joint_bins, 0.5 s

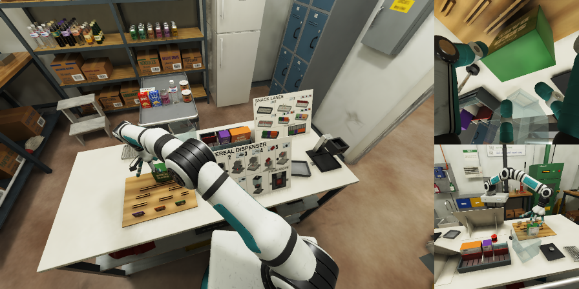R joints -55 61 53 -14 78 44, 490 516 142, 8 -29 -95, 96 27 0, 79, tips 0 -48 147, 113 -37 129, 28 38 146, -28 38 146, -111 -36 131. Torso joints 771. Base. Camera 20 196 854, 65 4 -76, 7 -100 0

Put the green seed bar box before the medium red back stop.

128 137 126 128 122 130 128 128 128 128 128 128 128 128 128 128 128 128 128 128 128 128 128 128 128 128
